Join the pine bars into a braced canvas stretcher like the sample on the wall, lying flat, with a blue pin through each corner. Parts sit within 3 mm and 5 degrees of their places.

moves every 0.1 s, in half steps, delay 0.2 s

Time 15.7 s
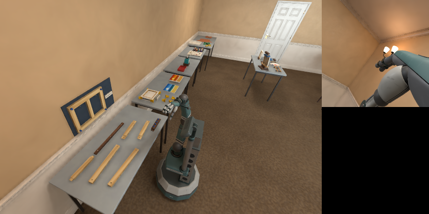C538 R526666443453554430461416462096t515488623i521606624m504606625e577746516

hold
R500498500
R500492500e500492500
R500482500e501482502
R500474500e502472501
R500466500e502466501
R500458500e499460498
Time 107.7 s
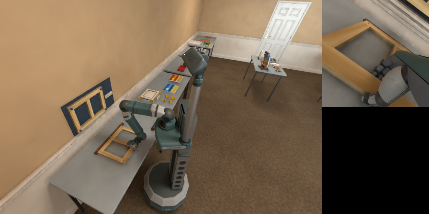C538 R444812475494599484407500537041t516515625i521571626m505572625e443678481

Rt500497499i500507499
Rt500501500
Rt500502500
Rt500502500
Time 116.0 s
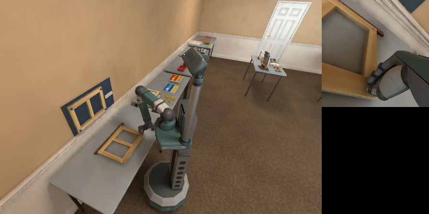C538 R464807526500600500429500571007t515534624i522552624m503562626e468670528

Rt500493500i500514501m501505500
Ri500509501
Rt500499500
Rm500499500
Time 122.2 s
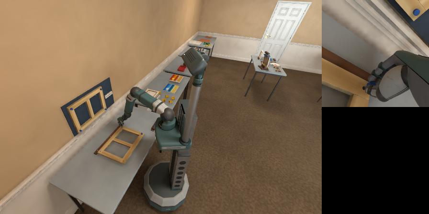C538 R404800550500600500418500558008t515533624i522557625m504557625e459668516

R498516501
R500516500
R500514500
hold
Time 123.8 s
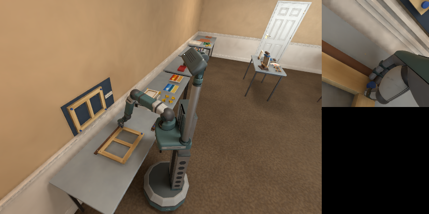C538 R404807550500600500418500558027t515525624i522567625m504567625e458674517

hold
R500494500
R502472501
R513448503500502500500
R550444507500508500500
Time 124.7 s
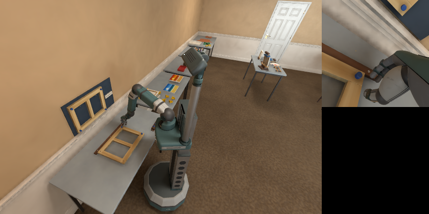C538 R420795553499600500424500565027t515526624i522568625m504568625e465659520

R629502523500524500500
R629500523499524498500
R631500522499526498500
R631500524499528498500
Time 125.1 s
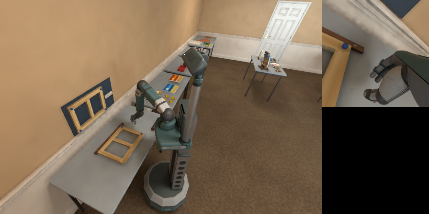C538 R446795557499600500436500577027t515526624i522568625m504568625e476655528

R631502524500530500500
R631500524500532500500
R631500524499532498500
R629504523499532498500
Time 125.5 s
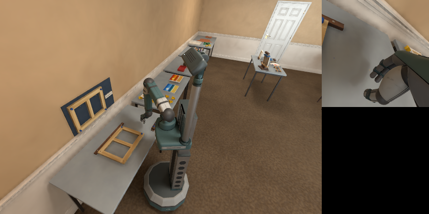C538 R473795562499600500454500589027t515526624i522568625m504568625e490654538

R622510522500532500500
R598526517502526499500
R568540512501518498500t500504500i500496500m500495500
R537546506499508498500
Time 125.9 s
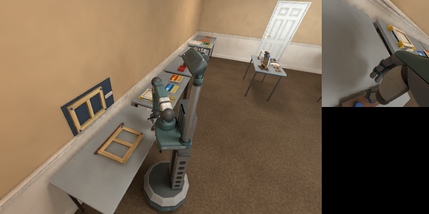C538 R497798566499600500475500597027t515526624i522568625m504568625e506657545

R516540504t500504500i500496500m500495500
R504524501t500504500i500496500m500495500
Ri500496500m500495500
Rt500503500i500496500m500494500
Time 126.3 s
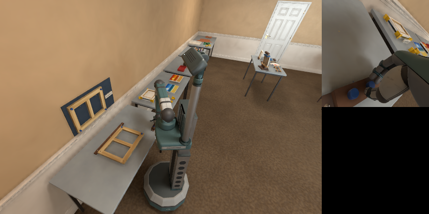C538 R501805566500600500478500598017t515530624i522563625m504562626e509665548

R500500500t500504500i500496500m500497499
Rt500499500i500496500m500500499
Ri500495500
Rt500504499i499499499m500497499
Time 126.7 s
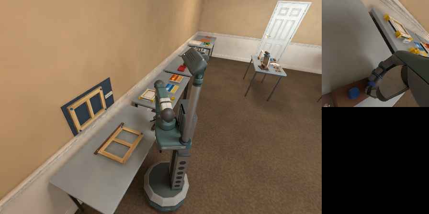C538 R501806567500600500478500598012t515532625i522558626m504559626e509665549

Rt501509498i499498499m500496499
Rt501510498
Rt501508498i500497499
R500496500t500508498i500495498m500495499
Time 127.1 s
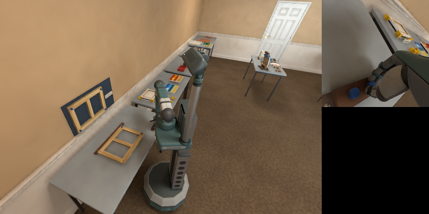C538 R501806567500600500478500598010t515533624i521558625m504559625e509665549

R500474500t501513496i499491497m500494498
R496450495t501514496
R476442467500492500500t501515495m501493497
R451450437500482500500t500514495i500491497
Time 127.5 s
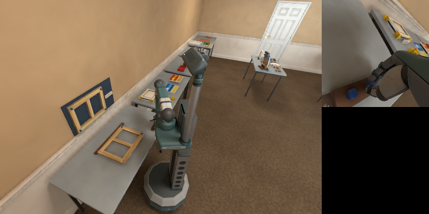C538 R501800566500600500478500598009t516534624i521557625m504558626e509660547

R433470415500474500500t500515495
R423488403500468500500t500517494i500489495m500492496
R420498398500464500500t501519493i499489495m500491496
R418500396500462500500t501520493i499489495
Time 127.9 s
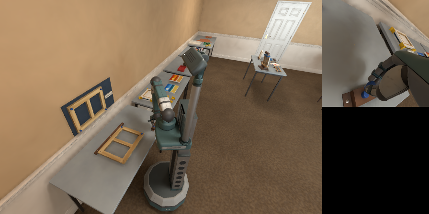C538 R489793550500600500461500592008t515534624i522557625m504558626e497654541

R417502394500460500500i499491497
R419502394498458501500
R423500393498456501500
R427500392499456502500
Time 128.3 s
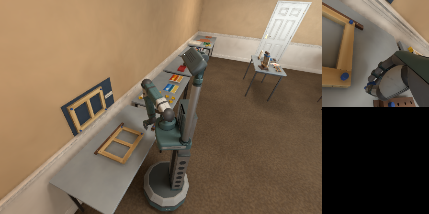C538 R473793529501600500436500577007t515535624i522555625m503558626e477657530

R430502391499456502500
R432502390498456501500
R438502388498454501500
R442500385500454500500m501490495
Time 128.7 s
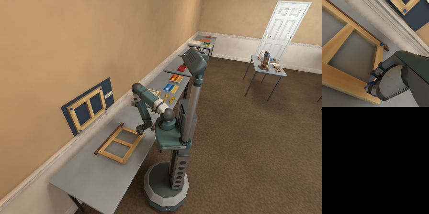C538 R459793507500600500415500553007t515535624i522555625m503558626e459658511

R445500382499456502500
R447500382499456502500
R450502379498456501500
R449500375498456501500
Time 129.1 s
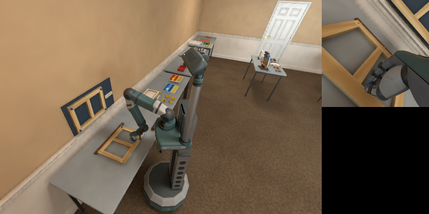C538 R448793483500600501403500523007t515535624i522555625m503558626e449657487

R450500373498458501500
R451502375498460501500
R454508380498466501500
R458514393498470501500
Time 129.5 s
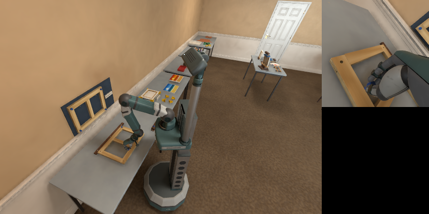C538 R438793458500600501400500493007t515535624i522555625m503558626e448654463

R471528423498480501500
R484538457498490501500
R495530481498496501500
Rt500513496i498495498m501491496
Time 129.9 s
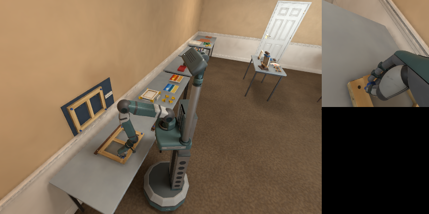C538 R432799442500600500403500478007t515535624i522555625m503558626e448659450

hold
hold
R498508501
R498518501
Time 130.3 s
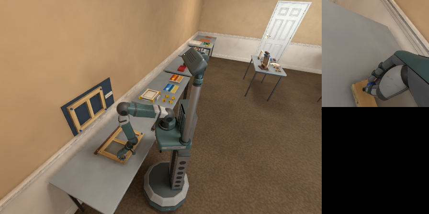C538 R432800442500600500403500477008t515534624i521556625m503558626e448660449

R498522501
R501520502
R501512502
R500504500500500500500
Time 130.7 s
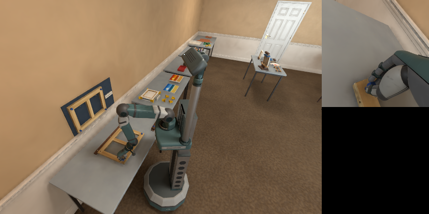C538 R432804442500600500403500477008t515534624i521556625m503558626e447664449

hold
hold
R498508501t500513496i500495498m501493497
R498514501t500509498i500497499m501495498
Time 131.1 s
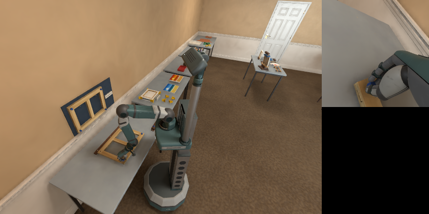C538 R432805442500600500403500477008t515534624i521556625m503558626e447665449

R500510500t500503499i500499499m500498499
R500504500t500499500i500501500m500501500
Rt500497500i499503500m500503500
Rt500496500i499505501m500505500
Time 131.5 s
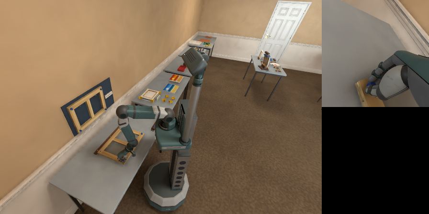C538 R432807442500600500403500477010t515533625i521556624m503559626e446667449

Rt500492499i500511500m500511499
Rt500494499i500509500m501507499
Rt500497500
hold
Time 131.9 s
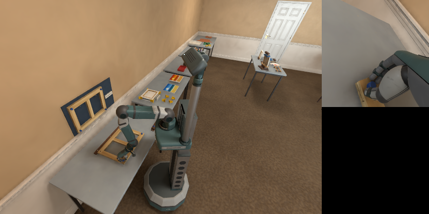C538 R432807442500600500403500477026t515526624i521566625m503568625e446667449

hold
R501494502
R501470504
R505448511500502500500
R526446543500512500500
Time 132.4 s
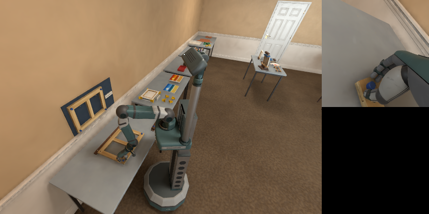C538 R432806442500600500403500477028t515525624i521568625m504568625e446667449

R546458578500522500500
R557476602500530500500
R562492612500534500500
R564500613500538500500
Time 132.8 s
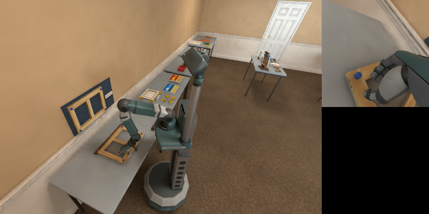C538 R440795456499600500400499491028t515525624i521568625m504568625e447657460

R565500615502540499500
R562500614501542498500
R561502610499544498500
R560502604500546500500
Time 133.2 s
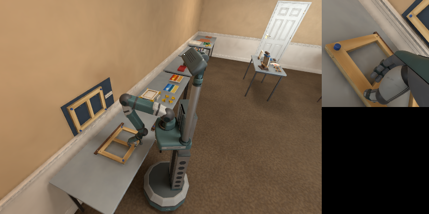C538 R453795479500600500402500520028t515525624i521568625m504568625e447661484

R557500602502544499500
R557500601502544499500
R548502584502538499500
R528502548502522499500
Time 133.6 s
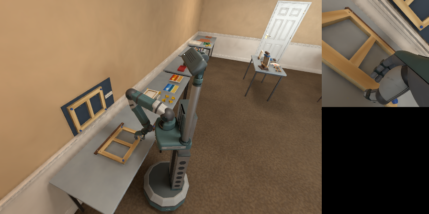C538 R465795499500600500413500550028t515525624i521568625m504568625e456664509

hold
R501500504
hold
R501500502500500500500
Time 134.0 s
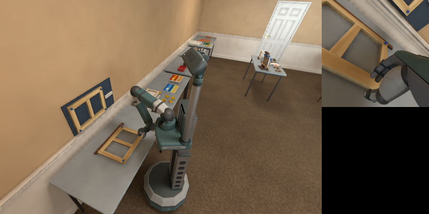C538 R468795505500600500419500558028t515525624i521568625m504568625e460664516

hold
R500500516500506500500
R504500545500514500500
R510500574500524500500
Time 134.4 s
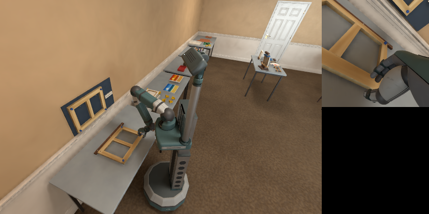C538 R468795506500600500419500559028t515525624i521568625m504568625e461664517

R520500596500532500500
R533500605500536500500
R550498605500536500500
R563500601500536500500
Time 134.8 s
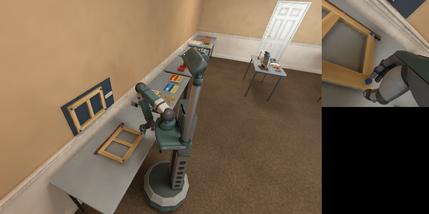C538 R472795525500600500434500575028t515525624i521568625m504568625e473660528

R572500594502536499500
R580502588500536500500
R584502585500536500500
R573514571500530500500
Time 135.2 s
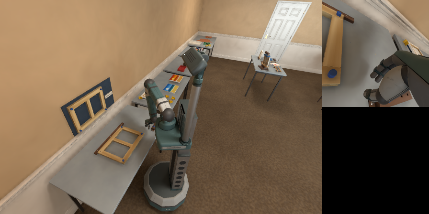C538 R483795542500600500453500588028t515525624i521568625m504568625e487658537

R554534552502520499500
R533546530501510498500t501505500i501497500m500495500
R516546512
R505532503t500505500i500497500m500495500
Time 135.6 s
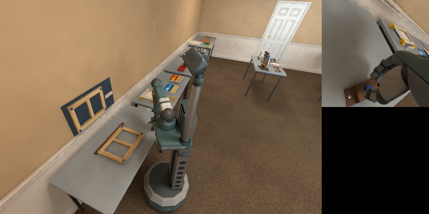C538 R497802556500600500471500596026t515526624i521567625m504567625e503662546

R502514499t500504500i500497500m500495500
Rt500504500i500497500m500495500
Rt500504500i500497500m500495500
Rt500504500i500497500m500495500
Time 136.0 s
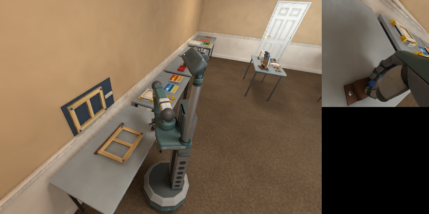C538 R497806556500600500471500596014t515532624i521563625m504560625e504667548

Rt500499500i500497501m500500499
Ri500496500m500501499
Ri500495500
Rt500504499i500499499m500499500
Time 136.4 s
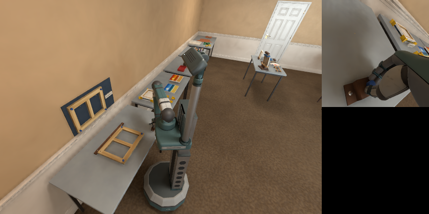C538 R497806556500600500471500596013t515532625i521560626m504560625e504667548

Rt500509498i500497499m500498500
Rt500508498i500498499
R500486500t501509498i499495499m500497499
R500462500t501512496i499492497m500495498
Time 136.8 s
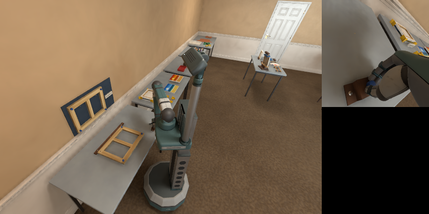C538 R497806556500600500471500596011t515533624i522559625m504560625e504667548

R482446488500494500500t502514495i499490496m500494497
R454444467500484500500
R426458448500474500500
R407480434500466500500t501515495m501495498
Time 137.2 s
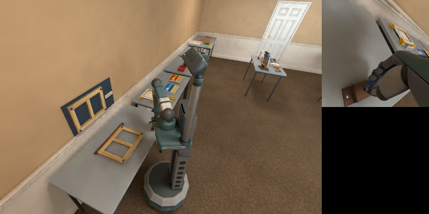C538 R493796553500600500466500594009t515535624i521558625m503559625e500657543

R397494427500462500500t502517494i499489496m501494497
R392500426498460501500t502519493i499488495
R392500426498460501500t502520493m501493497
R392500424500460500500
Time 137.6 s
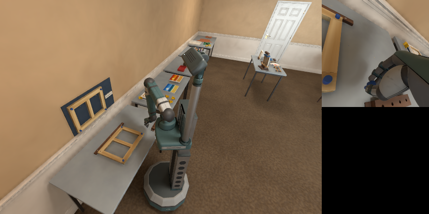C538 R473793539500600500443500582008t515535624i521558625m504559625e482654533

R392500424501460502500
R392500424501462502500
R392500424498464501500
R392500424498466501500
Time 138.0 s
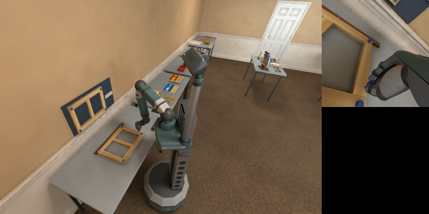C538 R452793524500600501422500562008t515535624i521558625m505559625e466653517

R391500422499466502500
R391502422501468502500
R394500423500470500500
R396500423498472501500
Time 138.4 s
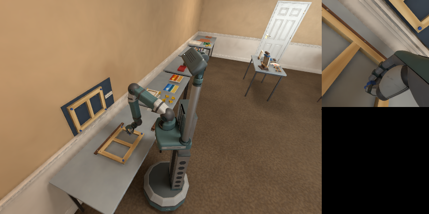C538 R433793511500600500410500544008t515535624i521558625m505559625e458652505

R395500421498474501500
R396500423499476502500
R396500423499478502500
R396500425498480501500
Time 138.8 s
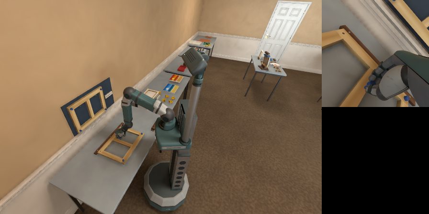C538 R408793493501600500403500523008t515535624i521558625m505559625e451654487

R396498425500482500500
R398500424501482502500
R401502428501484502500
R409510432500486500500
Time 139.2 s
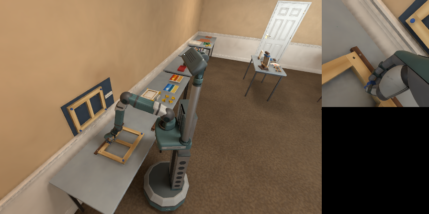C538 R386793478500600500400500509008t515535624i521558625m505559625e447659476

R429522447498490501500
R457536466499494502500
R479534485
R494518493
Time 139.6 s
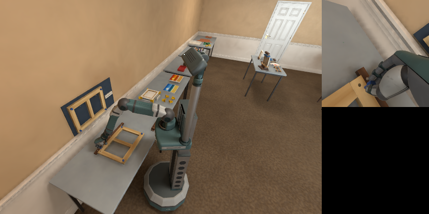C538 R371798467501600500400501502008t515535624i521558625m505559625e444669469

R499504498t502516495i499490497m500493497
Rt501513496i499492497m500494497
hold
R501504502
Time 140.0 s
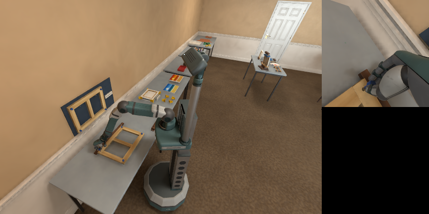C538 R370800466500600500400500501009t516535624i521558625m504559625e443671469

R502512501
R502520501
R501522502
R501516502
